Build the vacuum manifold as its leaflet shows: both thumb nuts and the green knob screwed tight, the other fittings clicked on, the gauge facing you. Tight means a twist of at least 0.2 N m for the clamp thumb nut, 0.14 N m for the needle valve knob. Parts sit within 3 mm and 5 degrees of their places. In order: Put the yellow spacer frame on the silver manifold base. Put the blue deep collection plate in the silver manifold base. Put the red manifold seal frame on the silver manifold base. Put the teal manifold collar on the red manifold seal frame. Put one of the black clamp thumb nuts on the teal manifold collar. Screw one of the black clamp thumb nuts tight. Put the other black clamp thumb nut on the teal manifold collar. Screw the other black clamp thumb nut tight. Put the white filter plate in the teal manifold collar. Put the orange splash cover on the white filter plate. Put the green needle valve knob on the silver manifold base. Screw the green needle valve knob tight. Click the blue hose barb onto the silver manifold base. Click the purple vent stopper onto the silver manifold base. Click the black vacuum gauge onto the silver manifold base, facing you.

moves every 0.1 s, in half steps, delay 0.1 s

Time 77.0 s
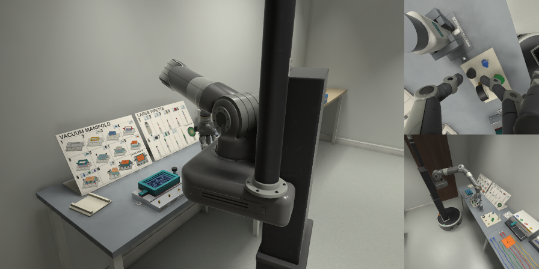C520 R502646589500600500531500405037t500469676i530625657m500529678r470624657e472532505

R496518497502502500500
R498526498
R500528498
R500522498
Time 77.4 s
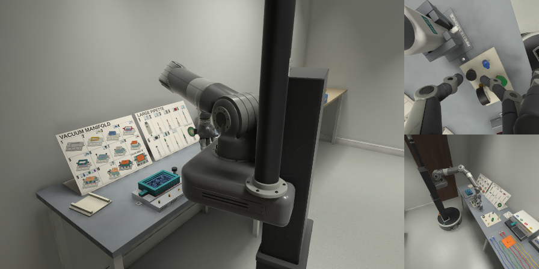C520 R501650588500600501530501405037t500469676i530625657m500529678r470624657e472534506

R500514500
R500506500
R500502500
hold
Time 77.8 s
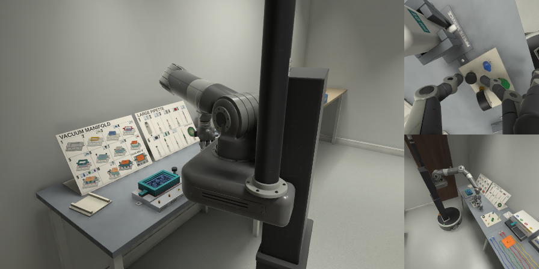C520 R501653588500600501530501405037t500469676i530625657m500529678r470624657e472536506

hold
Rt500509500m500491500
Rt500502499i500499501m500496499
Rt500508498i500495504m500487496r500496504
Rt500505500i500500501m500495500r500501500
Rt500503501i500501499
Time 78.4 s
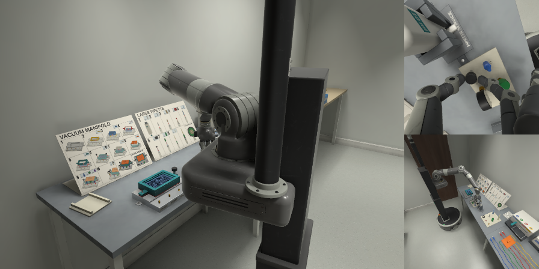C520 R501653588500600501530501405026t500473675i530624658m500522677r470624657e472536506

Rt500503499i500501500m500495499r500500499
Rt500510496i500494505m500483493r500496503
Rt500516493i500493506m500474487r500493506
Ri500492506m500475488r500493505
